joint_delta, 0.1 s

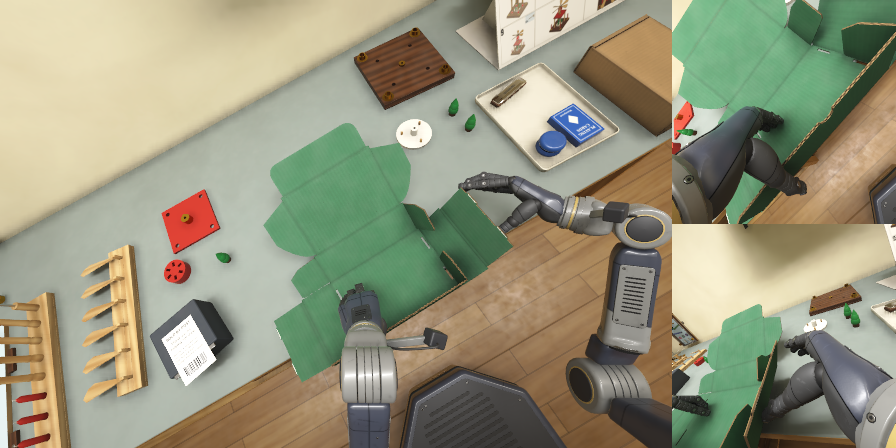R joints 16 28 14 94 58 -80 14, 567 -215 894, 25 87 -42, 97 -22 12, 96, tips 14 -12 123, 21 106 124, 4 106 125, -13 107 122, -28 104 102. L joints 2 42 -25 98 15 -109 14, 494 69 828, -17 5 -98, -95 26 18, 96, tips 16 9 123, 21 -106 124, 4 -108 125, -13 -107 122, -28 -104 102. Torso joints 440. Base. Camera 446 51 1484, 39 -2 -92, -47 -87 -18

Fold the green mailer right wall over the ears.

R505582476394485447511499t502502501i500500500m500500500r500500500l500500500 L498501503470511493496499t499498500i500500500m501496501 T499 B500500500
